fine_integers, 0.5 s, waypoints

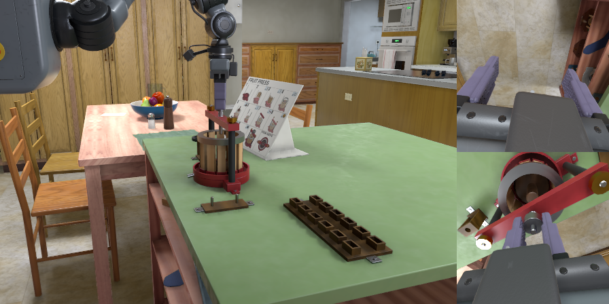R 35 -569 216, -1 1 -100, -98 19 1, 27. L 387 63 298, 0 0 -100, 0 -100 0, 94. Base. Camera -1043 -419 380, 95 -15 -27, -16 -99 0
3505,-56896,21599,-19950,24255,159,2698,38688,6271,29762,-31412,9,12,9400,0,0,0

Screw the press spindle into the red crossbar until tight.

3435,-56892,21564,-4537,31088,88,1956,38676,6253,29798,-31413,9,11,9400,-24,-2,-1
